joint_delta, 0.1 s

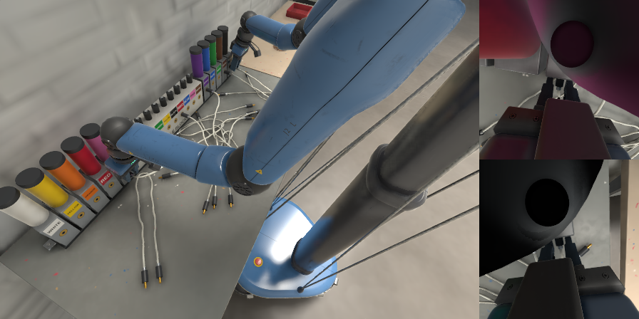R joints 28 25 59 8 -70 -32, 581 -449 910, 27 1 -96, 3 -100 0, 24. L joints 7 10 81 2 -74 -5, 556 271 910, 28 1 -96, 4 -100 0, 24. Torso joints 845. Base. Camera 99 460 1507, 25 -55 -80, -88 -47 5

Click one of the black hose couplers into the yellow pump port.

R497474577497447508500 L490484560496452511500 B501500500
